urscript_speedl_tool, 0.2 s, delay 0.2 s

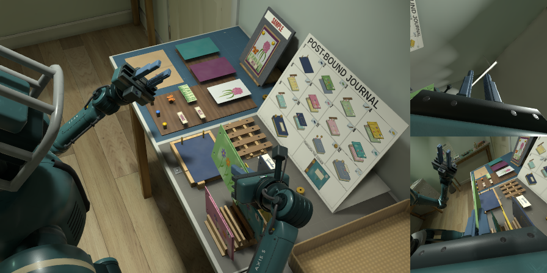R 78 802 686, -41 42 81, 91 19 36, 4. L -104 702 921, 75 -64 -17, -65 -76 -1, 25. Base. Camera 1021, 0 71 70, 100 0 0

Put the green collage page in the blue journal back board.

speedl(in_tool([0.080, 0.055, 0.051, 0.30, 0.26, 1.09]), a=5) # right
rq_move(255) # right
speedl(in_tool([-0.093, -0.160, 0.060, 0.53, 0.12, -0.16]), a=5) # left
rq_move(198) # left
set_base([0.000, 0.000, 0.00])
